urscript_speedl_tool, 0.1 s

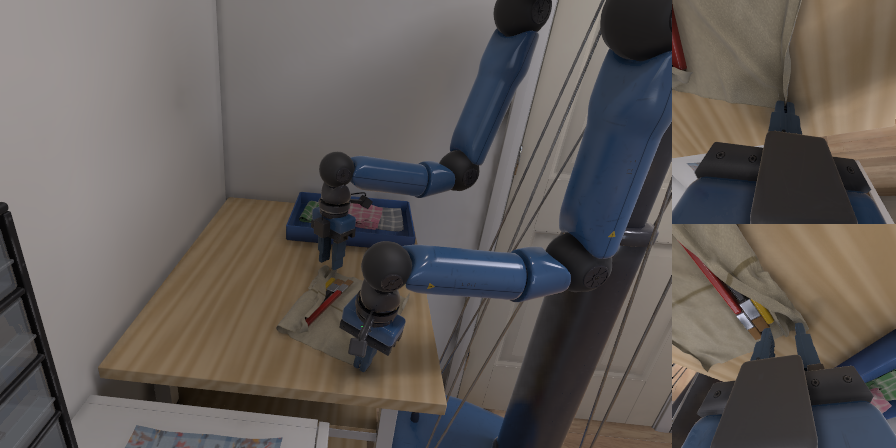R 22 534 894, 0 100 0, -71 0 71, 32. L 85 564 602, -6 99 16, 84 13 -52, 2. Base. Camera 583, 3 44 90, 100 -6 0

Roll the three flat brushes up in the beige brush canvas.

speedl(in_tool([-0.046, 0.049, 0.011, 0.01, 0.00, -0.62]), a=5) # right
rq_move(167) # right
speedl(in_tool([0.000, 0.000, 0.000, 0.00, 0.00, 0.00]), a=5) # left
rq_move(247) # left
set_base([0.000, 0.000, 0.00])
